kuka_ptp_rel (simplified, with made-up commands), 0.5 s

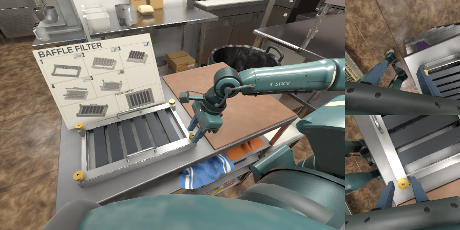R joints 94 82 -109 132 -94 61 -23, 338 -260 72, 12 29 -95, 95 -32 2, 38. L joints 99 64 -83 127 -78 100 -68, 346 241 209, 0 1 -100, 74 -68 0, 69. Torso joints 413. Base. Head -30 46. Camera 99 -40 491, 60 -35 -72, -50 -87 0

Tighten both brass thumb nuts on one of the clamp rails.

R: PTP_REL {A1 7.72, A2 -10.53, A3 -4.61, A4 -1.63, A5 0.97, A6 12.66, A7 -36.36}
R: GRIP(36.8)
L: PTP_REL {A1 -0.27, A2 -8.06, A3 -6.70, A4 -1.52, A5 -3.80, A6 -6.22, A7 60.44}
L: GRIP(36.2)
SET_torso({t1 -1.8})
